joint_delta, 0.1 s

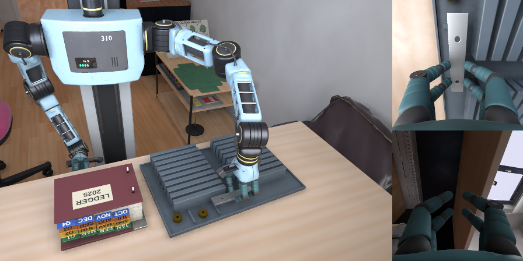R joints -34 8 -30 70 20 67 -30, 267 -110 622, 98 15 13, -15 12 98, 16, tips 19 -16 131, 19 17 131, -19 16 131, -19 -16 131. L joints 92 44 -112 55 -77 74 -159, 582 385 784, 0 0 -100, -98 -20 0, 19, tips 19 17 130, 19 -18 131, -19 -18 131, -19 17 130. Torso joints 602. Base. Camera 1111 73 1438, -77 23 -59, 25 97 6

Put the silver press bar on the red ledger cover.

R500500500500500500500501t500500500i500500500m500500500r500500500 L561519510535496561521485t500480491i500533482m500533482r500468482 B500500500
